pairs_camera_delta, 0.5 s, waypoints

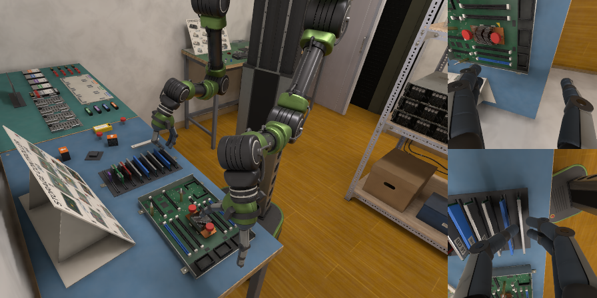R -239 -15 1118, -4 80 60, 77 -36 53, 12, tips 0 -15 145, 12 14 147, -12 14 147. L -2 213 675, -34 70 62, 57 68 -46, 126, tips 0 75 145, 12 -74 147, -12 -74 147. Base. Camera 702, 7 -82 -57

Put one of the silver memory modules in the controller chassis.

R: position x=-2 y=+17 z=+11 rotation rx=-0.1 ry=+0.8 rz=-0.3 grip=+1 thumb thumb_x=+0 thumb_y=+0 thumb_z=+0 index index_x=+0 index_y=+0 index_z=+0 middle middle_x=+0 middle_y=+0 middle_z=+0 | L: position x=+0 y=+0 z=+0 | base forward=+0 left=+0 turn_left=+0.0
